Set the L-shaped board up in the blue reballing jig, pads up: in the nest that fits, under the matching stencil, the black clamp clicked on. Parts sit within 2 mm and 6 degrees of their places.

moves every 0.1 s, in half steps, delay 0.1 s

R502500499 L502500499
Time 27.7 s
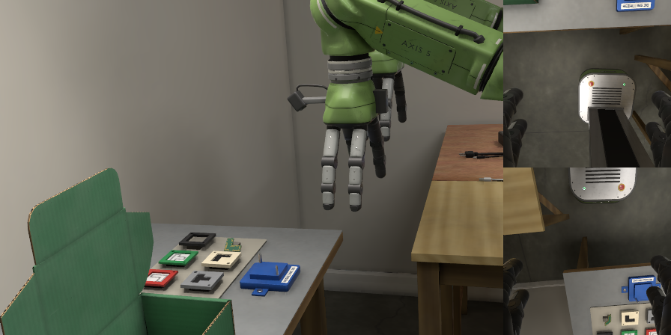C515 R550562538500600500460500408126t518426647i518574647m482574647r482426647e621527529 L527568473500600500540500592126t518574647i518426647m482426647r482574647e590530436

B504502501
B513505503
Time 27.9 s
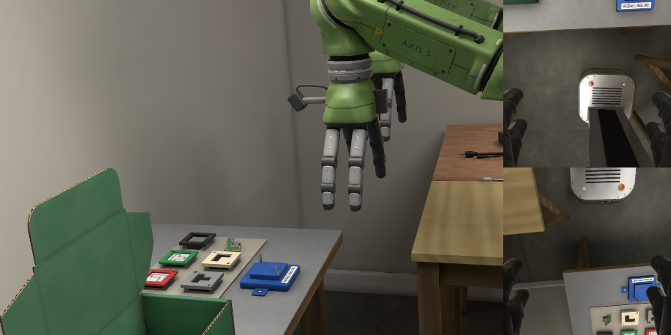C515 R550562538500600500460500408126t518426647i518574647m482574647r482426647e621527529 L527568473500600500540500592126t518574647i518426647m482426647r482574647e590530436

B526511506
B537516509
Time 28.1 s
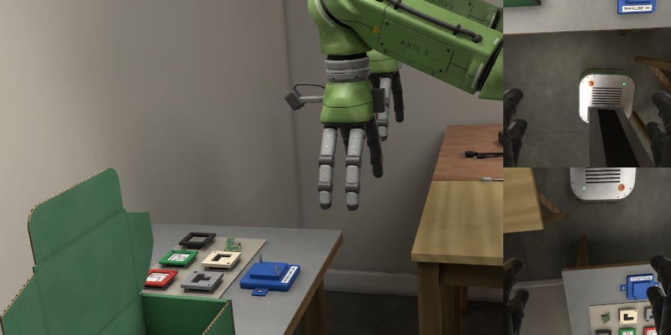C515 R546561538499600500461500408126t518426647i518574647m482574647r482426647e615527529 L524567472499600500539500592126t518574647i518426647m482426647r482574647e585530436

B546520512
B551522513
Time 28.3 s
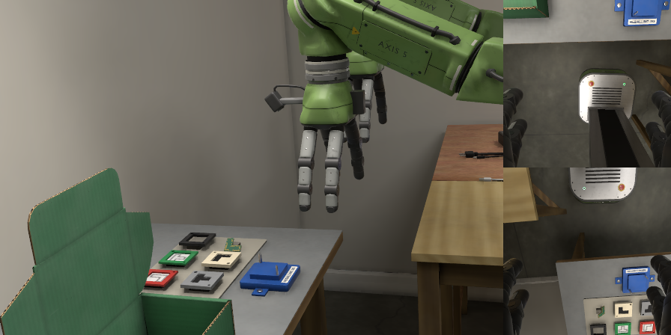C515 R538562537499600500462500408126t518426647i518574647m482574647r482426647e610527529 L516568471499600500538500592126t518574647i518426647m482426647r482574647e580530436

B553522513
B550521512
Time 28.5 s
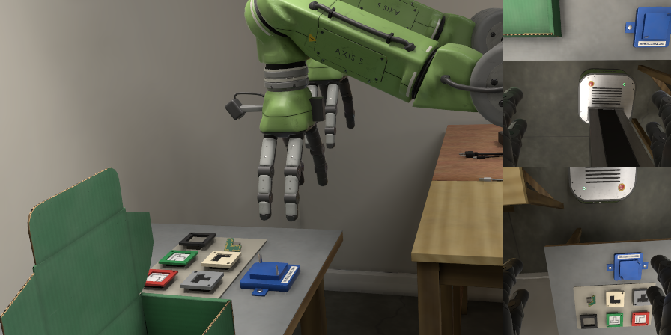C515 R522562535500600500464500407126t518426647i518574647m482574647r482426647e597527529 L502568469500600500536500593126t518574647i518426647m482426647r482574647e569530435

R508496499 L508496499 B543518511
B533514508
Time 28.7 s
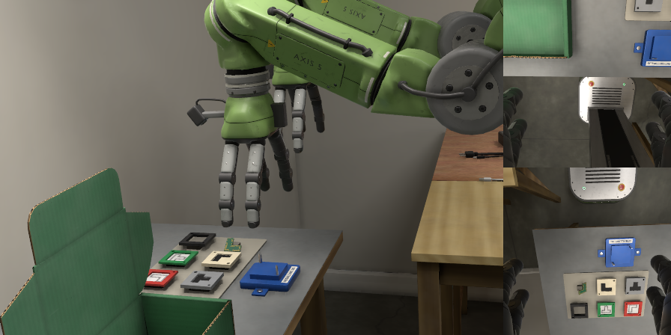C515 R509562534500600500465500406126t518426647i518574647m482574647r482426647e585527529 L490569467501600500535500594126t518574647i518426647m482426647r482574647e558530434

B520509505
B508504502
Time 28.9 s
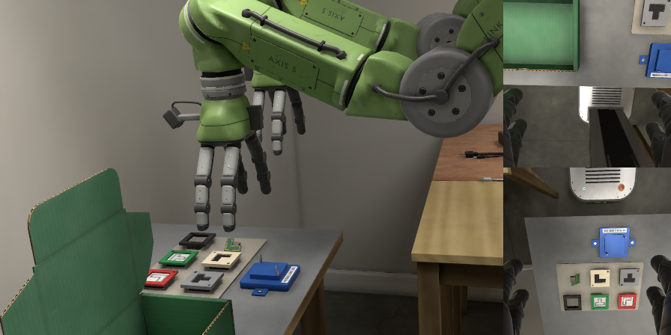C515 R501562532500600500466500406126t518426647i518574647m482574647r482426647e574527528 L483569465501600500533500594126t518574647i518426647m482426647r482574647e550530433

hold
hold
